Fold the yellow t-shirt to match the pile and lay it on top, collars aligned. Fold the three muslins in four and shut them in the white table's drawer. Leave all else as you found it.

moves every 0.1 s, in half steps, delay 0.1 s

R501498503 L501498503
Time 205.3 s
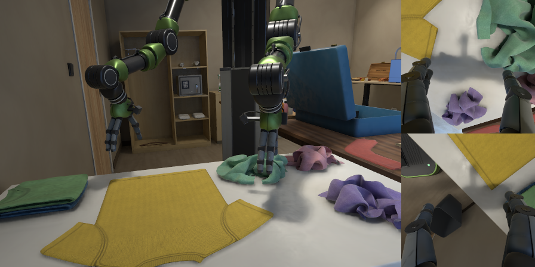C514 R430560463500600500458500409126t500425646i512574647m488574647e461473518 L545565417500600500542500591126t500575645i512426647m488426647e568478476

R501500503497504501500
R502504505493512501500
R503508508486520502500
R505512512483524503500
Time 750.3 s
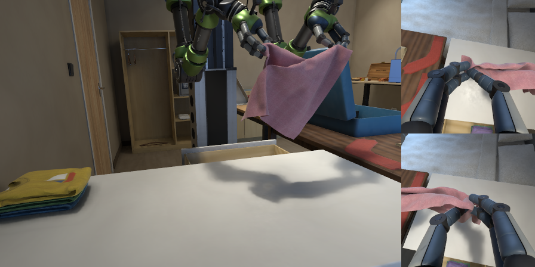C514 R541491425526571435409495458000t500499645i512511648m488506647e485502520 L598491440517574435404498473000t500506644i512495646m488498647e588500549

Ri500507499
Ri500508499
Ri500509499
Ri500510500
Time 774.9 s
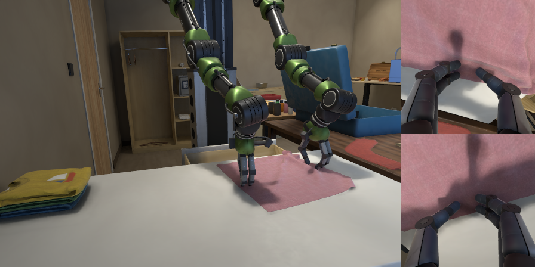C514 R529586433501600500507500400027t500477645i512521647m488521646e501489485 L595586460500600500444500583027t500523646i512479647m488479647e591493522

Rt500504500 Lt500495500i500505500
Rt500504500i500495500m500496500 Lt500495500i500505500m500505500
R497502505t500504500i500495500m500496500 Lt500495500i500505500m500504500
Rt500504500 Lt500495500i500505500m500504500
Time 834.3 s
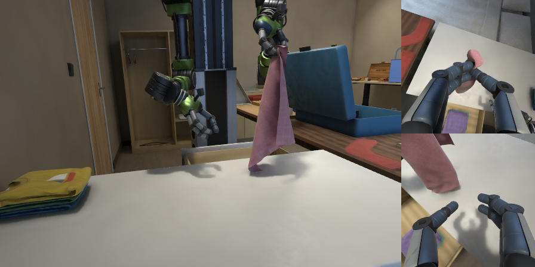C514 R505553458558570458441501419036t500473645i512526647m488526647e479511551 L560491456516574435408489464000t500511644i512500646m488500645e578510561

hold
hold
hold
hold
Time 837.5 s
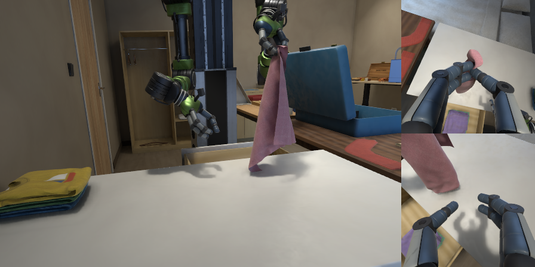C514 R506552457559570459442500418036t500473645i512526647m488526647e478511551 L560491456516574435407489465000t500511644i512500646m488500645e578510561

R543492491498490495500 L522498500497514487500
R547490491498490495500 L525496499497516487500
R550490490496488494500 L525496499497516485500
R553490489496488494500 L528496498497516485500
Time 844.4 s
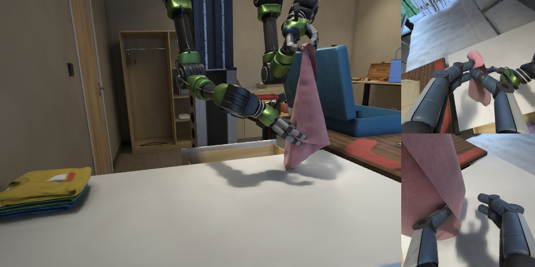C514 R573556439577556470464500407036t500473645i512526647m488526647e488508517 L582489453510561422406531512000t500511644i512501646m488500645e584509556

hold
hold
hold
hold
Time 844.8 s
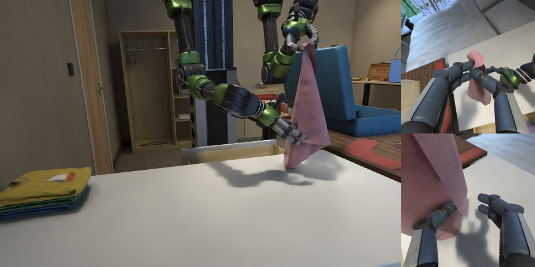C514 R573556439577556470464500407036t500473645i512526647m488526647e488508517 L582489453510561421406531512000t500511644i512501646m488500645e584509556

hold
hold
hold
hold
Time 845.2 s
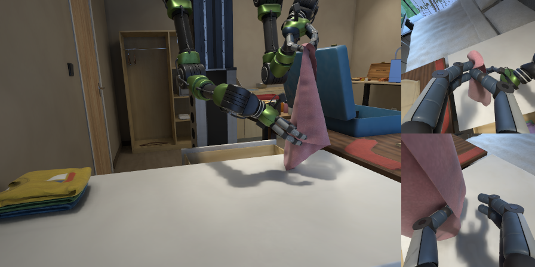C514 R573556439577556470464500407036t500473645i512526647m488526647e488508517 L582489453510561421406531512000t500511644i512501646m488500645e584509556

Rt500502500i500497500m500497500
Rt500505500i500495500m500494500
Ri500495500
Rt500505500i500495500m500494500
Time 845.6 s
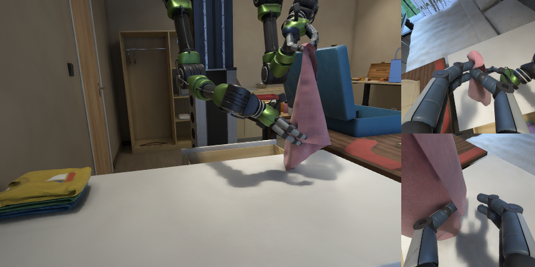C514 R573556439577556470464500407032t500475645i512524647m488523647e488508517 L582489453510561421406531512000t500511644i512501646m488500645e584509556

Rt500505500i500495500m500494500
Rt500505500i500495500m500494500
Rt500505500i500494500m500494500
Rt500505500i500494500m500494500
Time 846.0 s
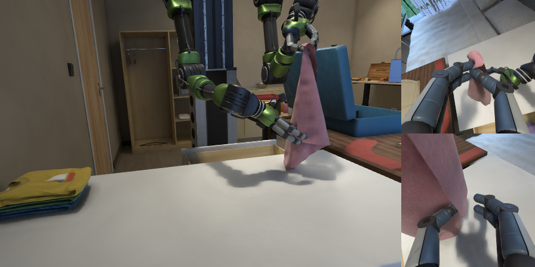C514 R573556439577556470464500407019t500481645i512518647m488516647e488508517 L582489453510561421406531512000t500511644i512501646m488500645e584509556

Rt500505500i500494500m500494500
Rt500505500i500494500m500494500
Rt500505500i500494500m500494500
Rt500505500i500494500m500494500
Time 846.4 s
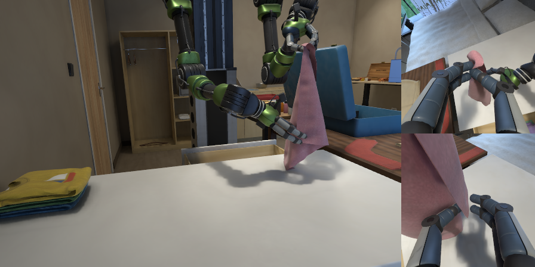C514 R573556439577556470464500407006t500487645i512511647m488509647e488508517 L582489453510561421406531512000t500511644i512501646m488500645e584509556

Rt500505500i500494499m500494499
Rt500505500i500494499m500494499
Rt500506499i500494499
Rt500505498i500496498m500495498
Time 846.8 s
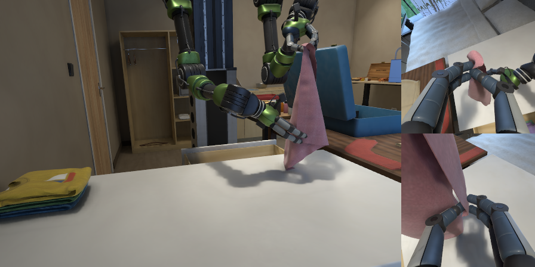C514 R573556439577556470464500407000t500491646i512506647m488505648e488508517 L582489453510561421406531512000t500511644i512501646m488500645e584509556

Rt500514493i500489495m500488494
Rt500522487i500482491m500481490
Rt500525485i500480489m500478488
hold
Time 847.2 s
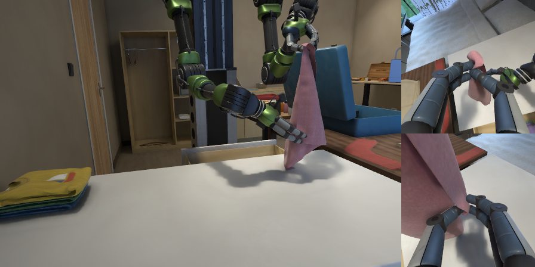C514 R573556439577556470464500407000t500493645i512504647m488503647e488508517 L582489453510561422406531512000t500511644i512501646m488500645e584509556

Rm500480489
hold
hold
hold
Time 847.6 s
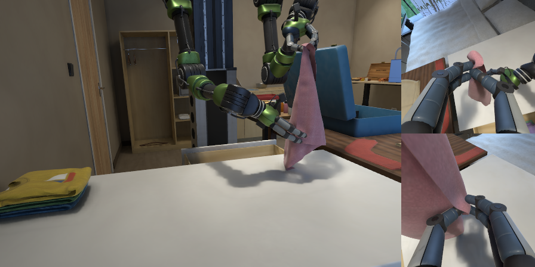C514 R573556439577556470464500407000t500494645i512503646m488503647e488508517 L582489453510561422406531512000t500511644i512501646m488500645e584509556

hold
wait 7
R483488494500504500500 L503498499501496503500
R464476486501508503500 L507498495502494505500
R452466480501514503500 L511498492503490508500
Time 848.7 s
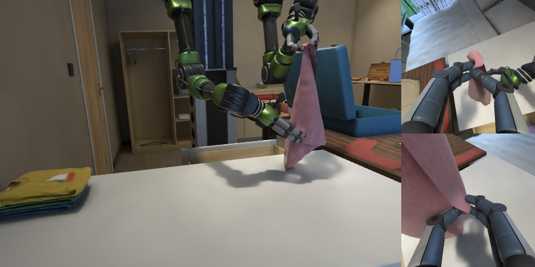C514 R572555438577556469463500407000t500494645i512503646m488503647e488508517 L583489453510562422405530511000t500511644i512501646m488500645e584509556

R448460478503516504500 L513498491503490508500
R447456477503516504500 L513498491502488510500
R447450477502516505500 L514498489502488510500
R447446480502518505500 L514500489502488510500
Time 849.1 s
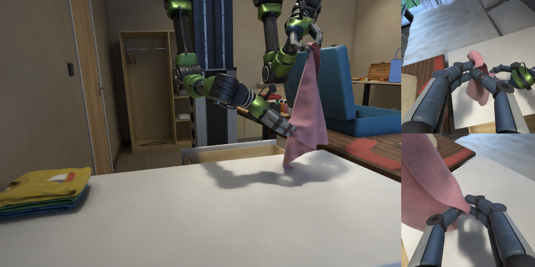C514 R562548434572558463454501411000t500494645i512503646m488502647e485509520 L585489451512563424403525506000t500511644i512501646m488500645e585509554

R447438480502522505500 L516500490503490508500
R449432481502522505500 L516500490503490508500
R448428483502524505500 L517498489503490508500
R453422483504524506500 L515498488503488508500
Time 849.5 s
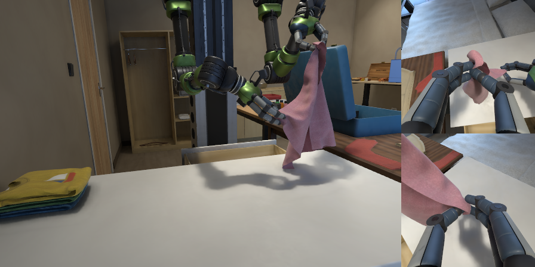C514 R553537430565561455443500418000t500494645i512503646m488502647e482510523 L588490448513566426402519500000t500511644i512501646m488500645e586508553

R456418484504526506500 L518500487502488510500
R463416490504526506500 L518502487503488511500
R467416494504526506500 L518500487503486511500
R471416496504526506500 L516500486503486511500
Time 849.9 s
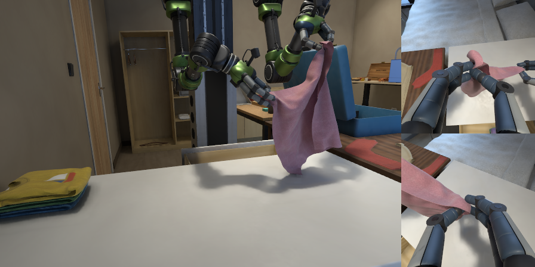C514 R545522427555565447431499428000t500494645i512503646m488502647e481510524 L591490446515568428401513493000t500511644i512501646m488500645e587508550

R475416496504528506500 L517500484503486513500
R479416496502528505500 L516502486503486513500
R483418498502526505500 L516502486503486513500
R485422499504526506500 L515502488503486511500
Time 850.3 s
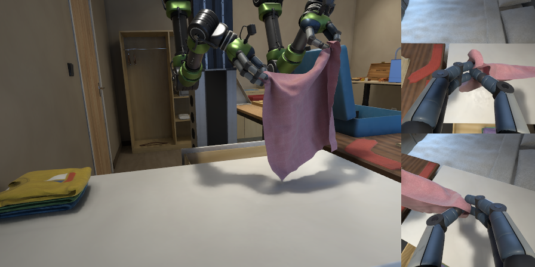C514 R540508425543568440420498440000t500494645i512503646m488502647e482510522 L594491443516571431401506484000t500511644i512501646m488500645e588507548

R487428500504526506500 L513500488503486511500
R489432499504526506500 L510502489503486511500
R493438501502522505500 L508502493503488511500
R496458503501516503500 L505502496503492508500
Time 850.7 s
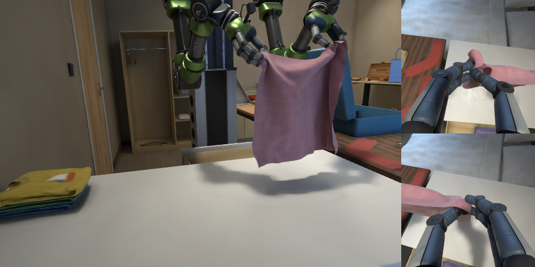C514 R537495425530571436411496454000t500494645i512503646m488502646e484509518 L597491440516573434403500476000t500511644i512501646m488500645e589506546

R496478503
L499498502
R499498502
hold
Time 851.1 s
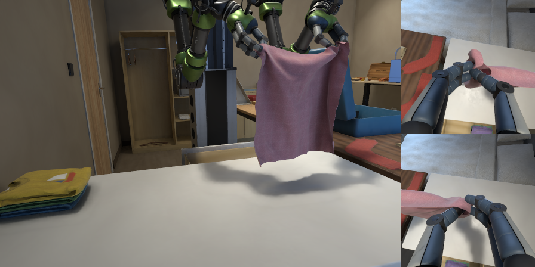C514 R537491425526571435409495458000t500494645i512503646m488502646e486508515 L597491440516574435404497473000t500511644i512501646m488500645e589506545

hold
hold
hold
hold
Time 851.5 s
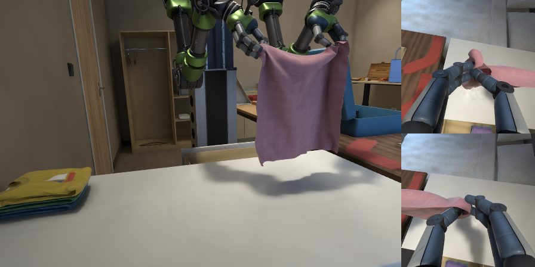C514 R537491425526571435409495458000t500494645i512503646m488502646e486508515 L597491440516574435404497473000t500511644i512501646m488500645e589506545

hold
hold
hold
hold
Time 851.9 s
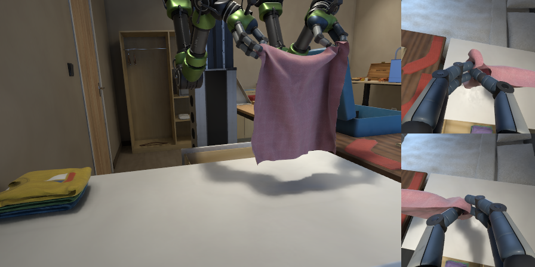C514 R537491425526571435409495458000t500494645i512503646m488502646e486508515 L597491440516574435404497473000t500511644i512501646m488500645e589506545

hold
hold
hold
hold
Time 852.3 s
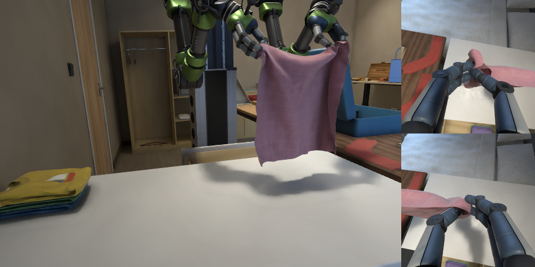C514 R537491425526571435409495458000t500494645i512503646m488502646e486508515 L597491440516574435404497473000t500511644i512501646m488500645e589506545

hold
hold
hold
hold
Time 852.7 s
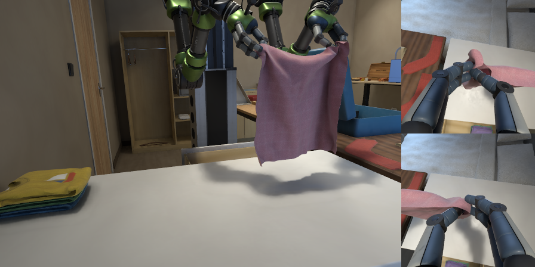C514 R537491425526571435409495458000t500494645i512503646m488502646e486508515 L597491440516574435404497473000t500511644i512501646m488500645e589506545

hold
hold
hold
hold
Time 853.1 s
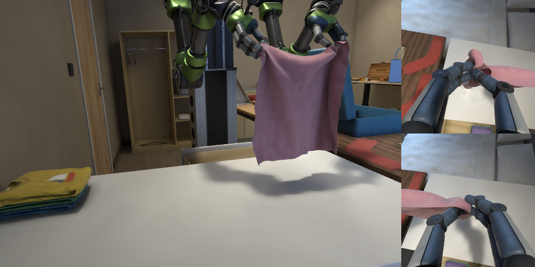C514 R537491425526571435409495458000t500494645i512503646m488502646e486508515 L597491440516574435404497473000t500511644i512501646m488500645e589506545

hold
hold
hold
hold
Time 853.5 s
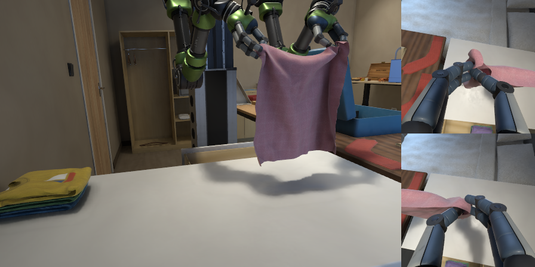C514 R537491425526571435409495458000t500494645i512503646m488502646e486508515 L597491440516574435404497473000t500511644i512501646m488500645e589506545

hold
hold
hold
hold
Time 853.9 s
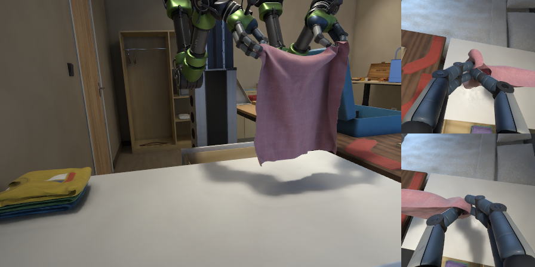C514 R537491425526571435409495458000t500494645i512503646m488502646e486508515 L597491440516574435404497473000t500511644i512501646m488500645e589506545

hold
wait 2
R498498481499498502500 L505498482498494504500
R500498460498498504500 L508500462495490506500
R500500442499498506500 L510500445493488510500
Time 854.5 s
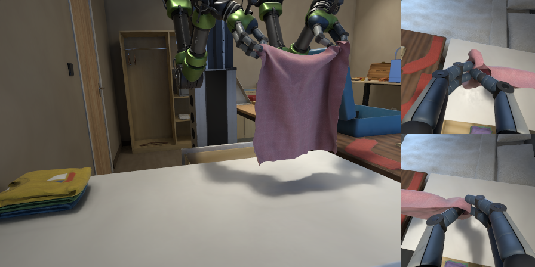C514 R537491423526571435410494458000t500494645i512503646m488502646e486508515 L598491438516574435404496471000t500511644i512501646m488500645e589506545

R501504437499498506500 L512504441495488511500
R499504436496498507500 L513504439495488511500
R501504437496498507500 L515504440492486512500
R503504437496498507500 L515504440492486512500
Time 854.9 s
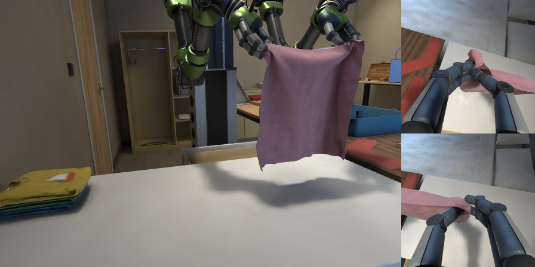C514 R537492411524571434410490457000t500494645i512503646m488502646e488504506 L600492426517573434407489465000t500511644i512501646m488500645e590503539

R504506435496498507500 L516506438491484513500
R506508431495498506500 L516508434491484513500
R509510426495496506500 L518510430491484513500
R512514419494494508500 L521514423491486513500
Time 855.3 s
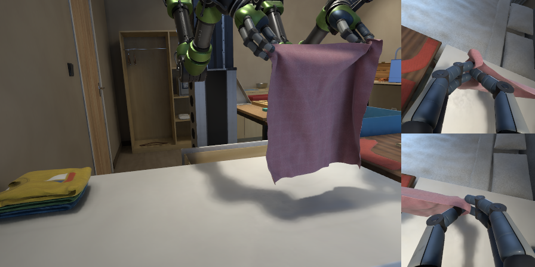C514 R538494398522571433412485455000t500494645i512503646m488502646e490500498 L603494415517571432412480457000t500511644i512501646m488500645e592501534

R514518415492492507500 L525518416489486512500
R514524415491492509500 L528524415489484512500
R513530421491490509500 L527532424489484512500
R509538442491490509500 L521540446492486512500
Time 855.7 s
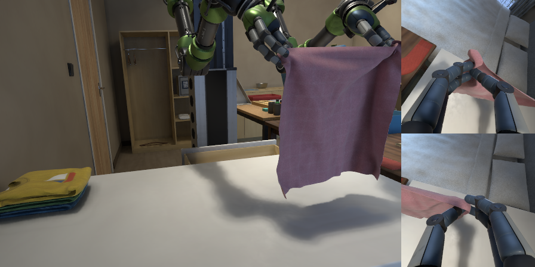C514 R541498383522569431415479452000t500494645i512502646m488502646e492494489 L607498399518569430419470450000t500511644i512501646m488500645e593496527

R504548466491490509500 L515548470492488512500
R496564498493490510500 L507562499
R491572522495490511500i500483491 L501574525
R484568548497492510500 L492568550500498500500
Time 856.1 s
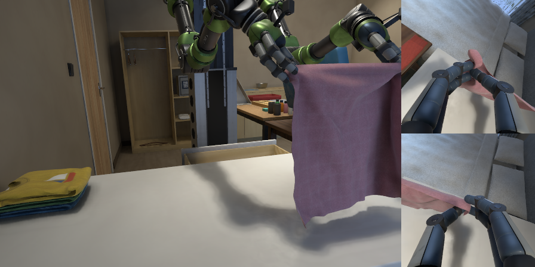C514 R542507377522567430420472448000t500494645i512502646m488502646e493492486 L609507393518567428424463447000t500511644i512501646m488500645e594495525

R481552564501494507500 L489552566
R477538580504496506500 L483538581504500500500
R474532590504496505500 L481534589506500501500
R476536591504498505500 L482534592506500501500
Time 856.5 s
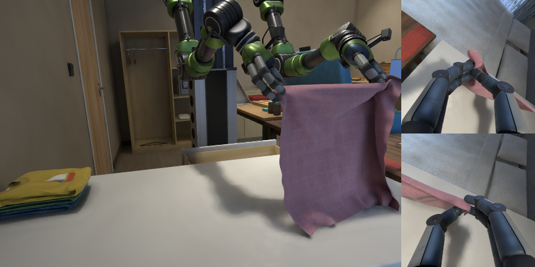C514 R539517388522569431423468444000t500494645i512502646m488502646e490498495 L607517405518569429424464446000t500511644i512501646m488500645e591501535

R477540589507498504500 L481540589506498501500
R478544583508500502500 L483544586508498502500
R479548581508500502500 L483548581508500502500
R478552579508500502500 L484552579508500502500
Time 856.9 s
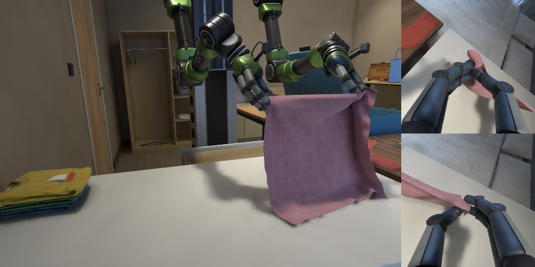C514 R535524403522572434425469442000t500494645i512502646m488502646e487505507 L603524420517572432425465444000t500511644i512501646m488500645e588507549

R478552579508500502500 L484554579509500500500
R479554577508500502500 L485554578507500499500
R480556575 L484554575507502499500
R481558573506500501500 L486558571
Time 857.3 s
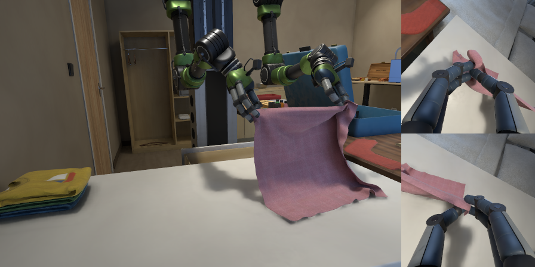C514 R532534416521575437425471441000t500494645i512502646m488502646e483509520 L600534433516575436425467443000t500511644i512501646m488500645e585510561

R482558571506500501500 L487558570507502499500
R482558570506500501500 L487560570
R482558570505500503500 L487558570505502498500
R482556567505500503500 L485558569505502498500
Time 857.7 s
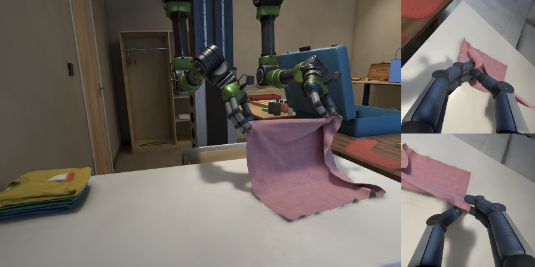C514 R529545428520577440425472439000t500494645i512502646m488502646e480511531 L597545445515577438424469443000t500511644i512501646m488500645e582512573

R482554567 L486554567505502498500
R482552567504502500500 L487554565507502499500
R482552567506502501500 L487552565507502499500
R482550565506500501500 L487550565507502499500
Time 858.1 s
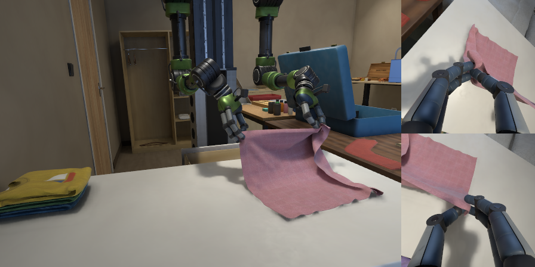C514 R526555440519579442425473439000t500494645i512502646m488502646e477512542 L594555457515579441423472443000t500511644i512501646m488500645e580512583

R483548563506500501500 L488548563505502498500
R482546562506500501500 L486546562505502498500
R482542561 L487544561505504498500
R482540561506500501500 L487540561505504498500
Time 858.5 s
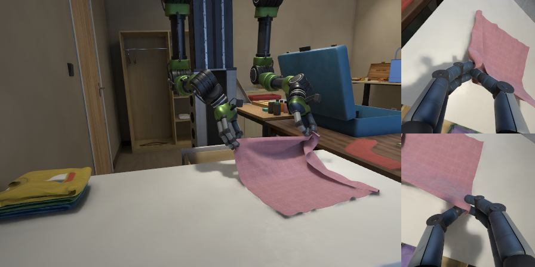C514 R524564450519581445426475438000t500494645i512502646m488502646e474511551 L592563467514581443422474443000t500511644i512501646m488500645e578511591

R483538559 L488538559505504498500
R483534559506502501500 L488534559505504498500
R484530557504504500500 L489532557506504496500
R484526557505504498500 L489526557505506496500
